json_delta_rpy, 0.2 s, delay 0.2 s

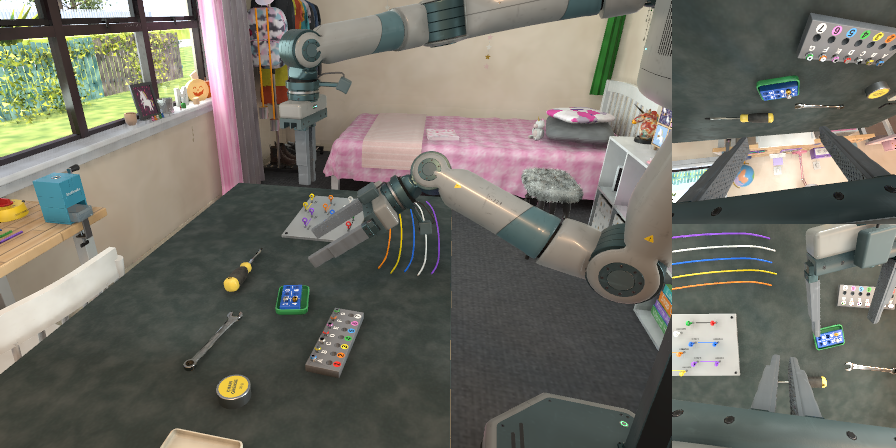R 731 20 231, 0 0 -100, 7 100 0, 14. L 665 141 138, 79 25 -56, -31 95 0, 109. Camera 385 883 552, 28 -86 -42, -95 -30 -1

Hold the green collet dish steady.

{"done": true}
